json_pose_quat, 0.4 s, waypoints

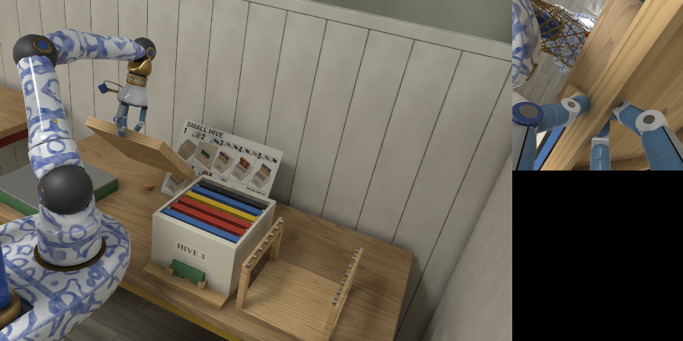R 417 192 1087, -31 -4 -95, 94 13 -31, 7, tips 0 -17 144, 5 7 146, -5 7 146. Base. Camera -468 -742 1714, 77 41 -49, 53 -84 14
{"arm": {"position": [0.417, 0.192, 1.087], "rotation": [0.104, -0.650, -0.743, 0.120], "gripper": 0.007, "thumb": [0.000, -0.017, 0.144], "index": [0.005, 0.007, 0.146], "middle": [-0.005, 0.007, 0.146]}, "base": [0.000, 0.000, 0.000]}

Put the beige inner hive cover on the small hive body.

{"arm": {"position": [0.391, 0.168, 1.143], "gripper": 0.011, "thumb": [0.000, 0.000, 0.136], "index": [-0.018, -0.010, 0.127], "middle": [0.017, -0.010, 0.127]}}
